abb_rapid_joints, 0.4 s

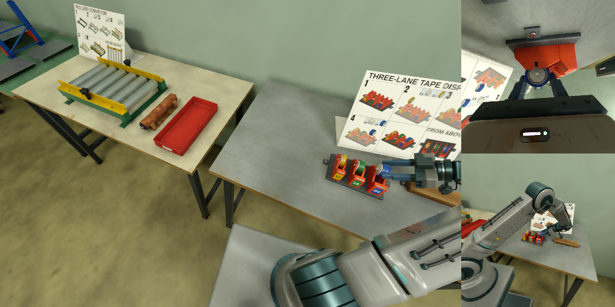R joints 54 51 13 85 34 82 39, 498 -238 75, 12 82 -57, -99 15 0, 48. Torso joints 513. Base. Camera -7 172 664, 56 18 -81, 31 -95 0
MoveAbsJ [53.8,51.2,12.6,85.4,33.7,82.5,39.4], vmax, fine, tool0;
g_MoveTo 47.8;
Set_torso [512.8];
Set_base [0.0,0.0,0.0];

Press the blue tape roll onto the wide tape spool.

MoveAbsJ [53.7,53.1,12.3,85.5,33.8,80.7,38.3], vmax, fine, tool0;
g_MoveTo 38.0;
Set_base [-0.1,0.0,0.0];
